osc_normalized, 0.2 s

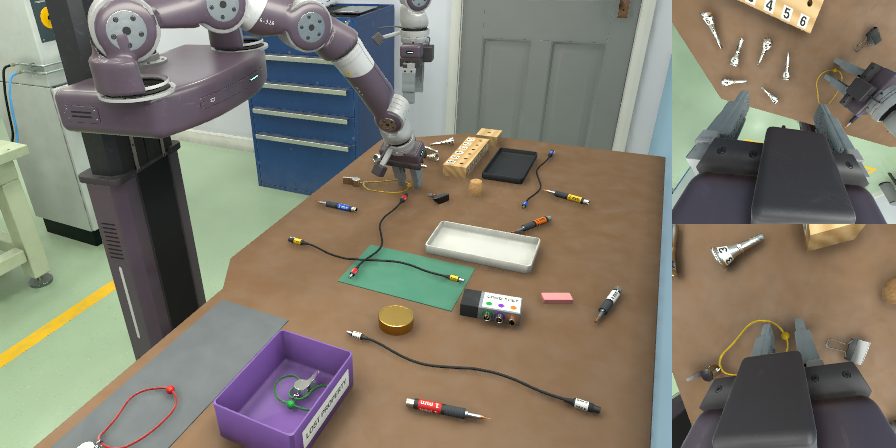R 451 249 20, 9 45 -89, 98 -19 1, 32. L 427 380 198, 0 0 -100, 0 -100 0, 94. Base. Camera 706 -974 577, -31 82 -48, 94 32 -5

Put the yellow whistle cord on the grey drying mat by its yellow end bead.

[0.001, 0.000, -0.003, 0.010, 0.008, 0.000, 1.00, 0.000, 0.000, 0.000, 0.000, 0.000, 0.000, -1.00, 0.000, 0.000, 0.000]
